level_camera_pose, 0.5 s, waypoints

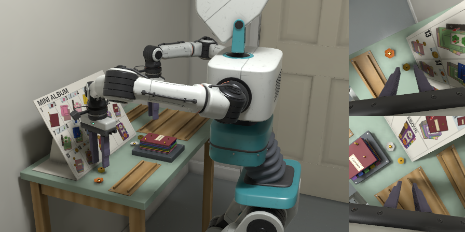R -84 656 1706, -1 100 0, -43 0 90, 33. L -252 699 1366, 0 100 0, -78 0 63, 41. Base. Camera 728, 0 36 93, 100 0 0
R479664677499600500457500590033 L437675592500600500422500563041 B500500500

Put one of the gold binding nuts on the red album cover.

R478670687500600500440500580034
